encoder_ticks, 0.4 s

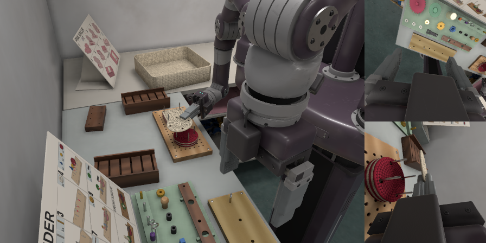R joints 108 68 69 42 -127 -83 -86, 187 -374 110, 94 31 -13, 15 -2 99, 4. L joints 1 9 18 99 0 54 -1, 428 198 420, 0 0 -100, 0 -100 0, 94. Torso joints 866. Base. Camera 651 378 718, -42 -70 -58, -86 51 1
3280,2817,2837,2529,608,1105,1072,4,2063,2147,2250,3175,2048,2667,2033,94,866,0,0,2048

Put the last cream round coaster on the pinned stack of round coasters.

3336,2956,2747,2444,547,1017,1056,0,2063,2148,2250,3174,2047,2667,2034,94,866,0,0,2048
